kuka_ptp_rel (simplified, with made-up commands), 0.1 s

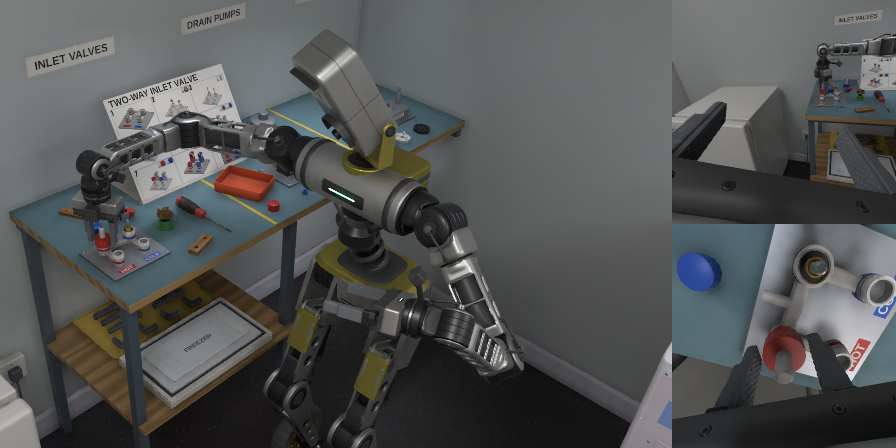R joints 45 78 -43 86 -99 93 154, 401 -509 53, -1 0 -100, -51 86 0, 48. L joints 17 48 19 115 -55 75 -59, 388 229 304, 28 -96 -7, -91 -25 -34, 110. Torso joints 423. Base. Camera 1215 811 1154, -66 -49 -57, -64 76 8

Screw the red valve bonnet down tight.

R: GRIP(48.5)
